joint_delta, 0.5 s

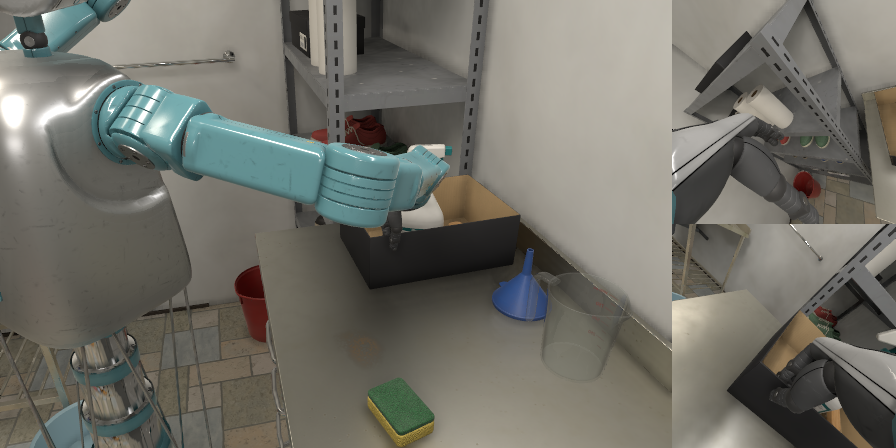R joints 39 82 -53 95 111 -46 -51, 420 -424 107, 1 0 -100, 68 73 1, 0, tips 15 38 124, 23 50 126, 5 51 125. L joints 121 -9 -52 49 56 -112 48, 498 -23 573, 0 0 -100, -100 0 0, 96, tips 15 12 123, 21 -106 124, 4 -106 125. Torso joints 425. Camera -421 -840 640, 74 49 -46, 54 -84 -3

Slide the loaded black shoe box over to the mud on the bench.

R434624460659538627508501t502520491i496485493m500494497 L500501500503500499501500
